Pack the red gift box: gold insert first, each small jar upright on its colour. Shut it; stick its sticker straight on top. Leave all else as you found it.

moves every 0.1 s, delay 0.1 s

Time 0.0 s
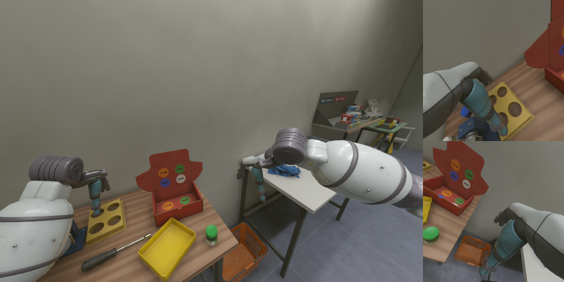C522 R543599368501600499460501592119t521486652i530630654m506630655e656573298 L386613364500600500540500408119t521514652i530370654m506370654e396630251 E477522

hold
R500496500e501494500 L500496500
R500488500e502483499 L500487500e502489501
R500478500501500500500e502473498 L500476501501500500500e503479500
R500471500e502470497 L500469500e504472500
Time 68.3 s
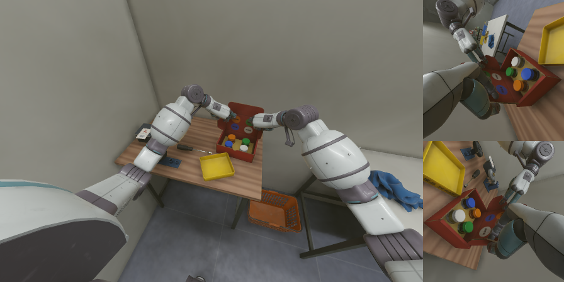C546 R568624394521579558408496538011t522538652i529557652m506580653e625615259 L520622414526579556407504537017t521465652i530440652m506416653e424630318 E522546

Rt501508498m500497500 Lt501491498i500504499m500504499
Ri500496499 Lt501491498i499504499m500504500
R500500500m500499501 L500500500i499503499m500503500
Rt501508499m500498500 Lt500493499i500503500
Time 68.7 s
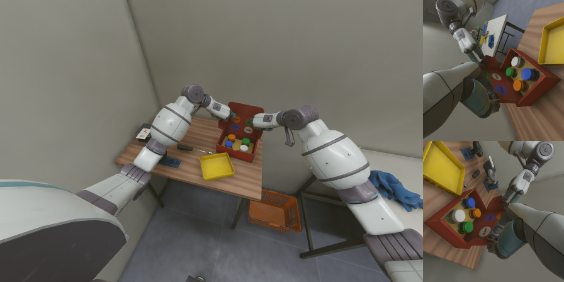C546 R568624394521579558408496538008t521538652i529556653m506577653e625615259 L520622414526579556407504537010t522462652i529443652m506420653e424630318 E522546

Rt501509499 Lt500492499m500502500
Rt501510498 Li500504499m500502500
Rt501510498m500498500 Lt501491498i500504498m500503500
R499501500i500496498m500498500 L501501499t501490498m500503500
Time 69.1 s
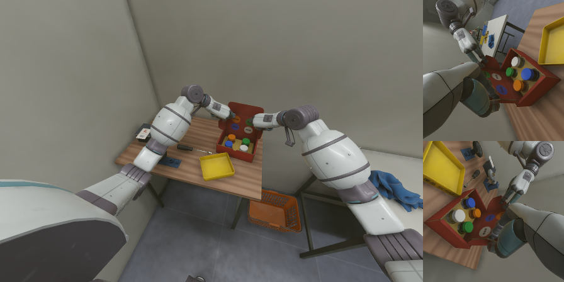C546 R568624394521579558408496538007t521539653i530556653m506575653e625615259 L520622414526579556407504537008t521462653i530444653m506423653e424630318 E522546

R495503499t501510498 L503502496
R491505497m500499500 L505504492
R488507494 L504507488m500501500
R489510490t502509498i499495498 L501510485501500500500i499505498
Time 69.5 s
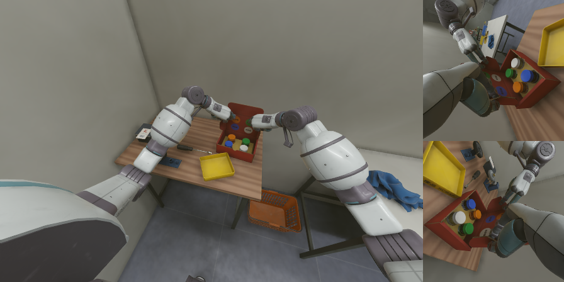C546 R565625393521578558408496538006t521539653i530558653m506573653e624616259 L521623411526579556407504537006t522461653i530443653m506425653e423631317 E522546

R490514486502500499500 L498513483503500499500
R491517483505500498500 L495517482505500498500
R491520482509499496500 L493520481508500497500
R492522483511499495500 L493521482511501496500
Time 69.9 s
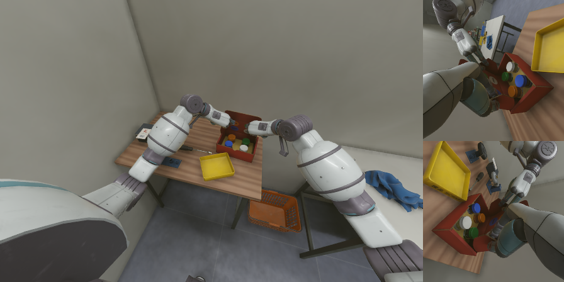C546 R562631387523574564408496538006t521539653i530558653m506573653e624622250 L519629404528574562407504537006t521461653i530443653m506426653e418637307 E522546

R493523485512500495500 L495523484512501495500e486521459
R494524487512500495500 L495524486513500495500
R495526488512500494500 L495526488513500495500t502491498
R496527489512500494500 L495527490513500496500
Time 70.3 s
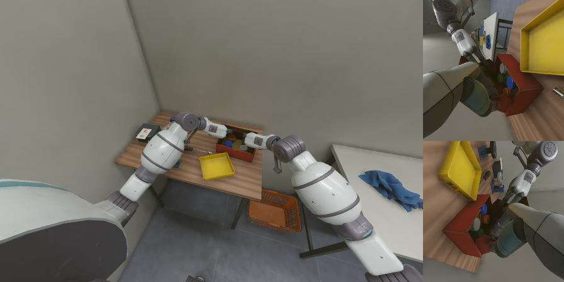C546 R560638382527562573407497537006t521539653i530558653m506573653e623628241 L518636399532562572408503538006t521460653i530442653m506426653e413643295 E522546

R496527492512499494500 L495527492512500496500
R497524494511499495500t502509498 L496524494511500496500e494511468
R498515497507500497500 L498516497
Ri500493497 L500507499502500499500
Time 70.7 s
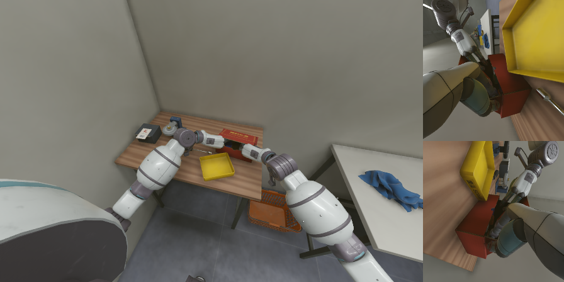C546 R559647379531548582407497536006t521540653i530558653m506573653e619636229 L516645397535547581408502538006t521460653i530442653m506426653e409648281 E522546

hold
hold
R500502500t502506498i499496498
R500501499t500501500i499499500
Rt500499500i500501500
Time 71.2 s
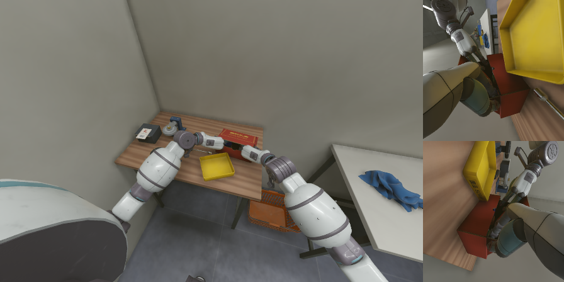C546 R559647379531547583407497537006t521539653i530558653m506573653e618637227 L516645397535546581408503538006t521460653i530442653m506426653e409648279 E522546

R499500499m500501500
R499500499i500501500m500502500 Lt504491498i499508497m500501500
R499498496t501500500i500502500
R495492486t501497499i500504500m500504500
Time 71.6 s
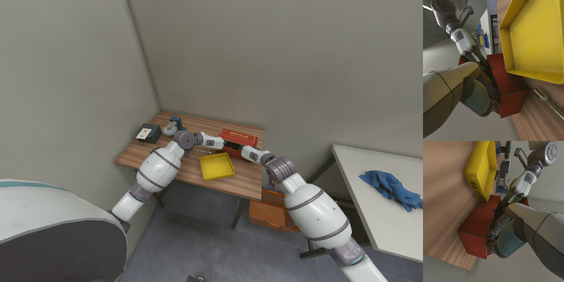C546 R558647378531547583407497537010t521537653i530559653m506575653e618637227 L516645397535546581408503539005t521460653i529442653m506426653e409648279 E522546

R494486474499499501500t501493500i500511501m500508501
R508488467497496503500t500490500i500517501m500512501 L500502500
R527493467494493505500t500489501i500519501m500513501e548465474
R540497477492491507500t500489500i500522500m500513500
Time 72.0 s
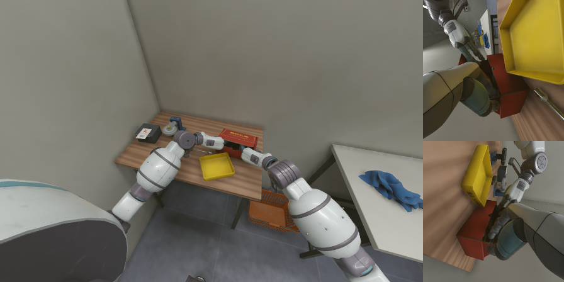C546 R558643369529549582406497535024t522531653i530569654m506582654e623635221 L516645396535546581408503539005t521460653i529442653m506427653e409648278 E522546

R542498487490490508500t500489500i500520500m500512500
R538496501490490508500t500489500i500517500m500512500
R531493512490490508500t500488500i500513500m500511500e535448518
R526490523490490508500t500488500i500512500m500511500e517469526
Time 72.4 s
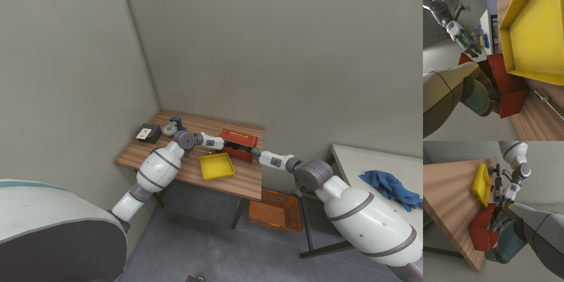C546 R572642363513560579403491523058t521518653i530594654m506598654e644613218 L516645397535546581408503539005t521460653i529442653m506427653e409648279 E522546

R521485536490490508500t500488500i500511500m500511500e501485539
R513482547489490509500t500489500i500511500m500511500
R505480554489490509500t500489500i500511500m500512500
R497484555489489508500t500489500i500511500m500511500
